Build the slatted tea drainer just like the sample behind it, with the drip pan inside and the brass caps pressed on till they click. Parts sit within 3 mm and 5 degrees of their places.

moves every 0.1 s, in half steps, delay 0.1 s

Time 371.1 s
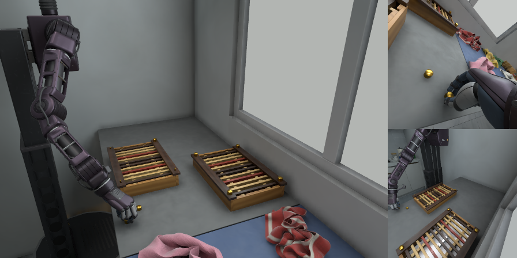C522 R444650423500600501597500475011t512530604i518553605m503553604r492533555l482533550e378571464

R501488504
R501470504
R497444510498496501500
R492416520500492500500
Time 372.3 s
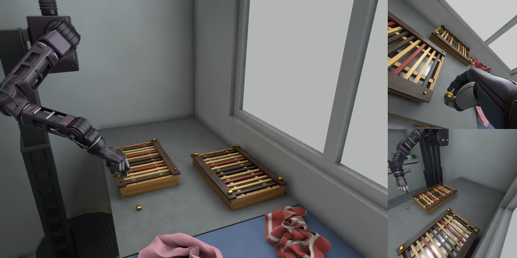C522 R433624450501600499599499516011t512530604i518553605m503554604r492533555l482533550e350560460

R460500599500456500500e466512529
R462500598502458499500e471502521
R462500595502458499500e477492509
R460502596502458499500e479498515
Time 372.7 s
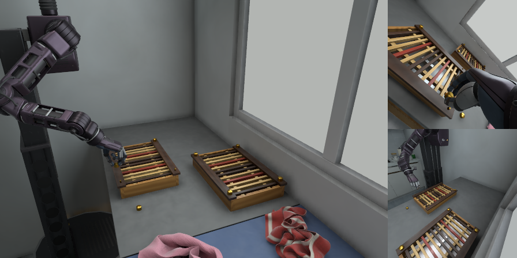C522 R425623469502600499590499543011t512530604i518553605m503554604r492533555l482533550e342562466

R460502596500458500500e482502515
R462500598500458500500e486502512
R462500598500458500500e492498506
R460500596503458500500e495500503
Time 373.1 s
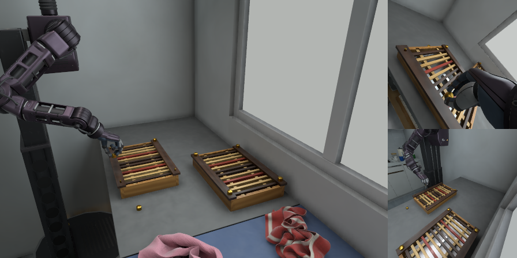C522 R418624488502600499574499567011t512530604i518553605m503554604r492533555l482533550e338561469

R461500594503458500500
R463502593500460500500
R464502591500460500500
R466504587500462500500
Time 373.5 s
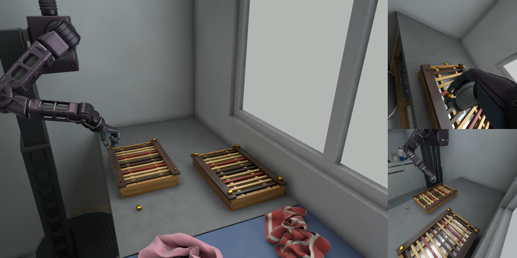C522 R410624506503600500553499585011t512530604i518553605m503554604r492533555l482533550e337562469

R468508584502464499500e511520512
R468514579502466499500e513524518
R473522566501472502500
R482528547501480502500
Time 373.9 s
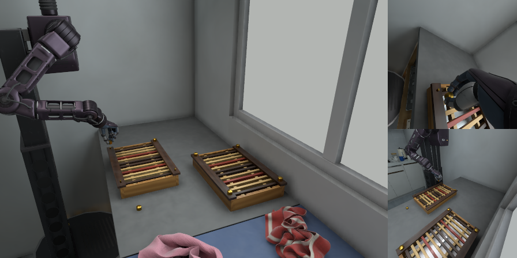C522 R404626522503600501531498595011t512530604i518553605m503554604r492533555l482533550e339565472

R491524526500490500500
R496512512
hold
hold
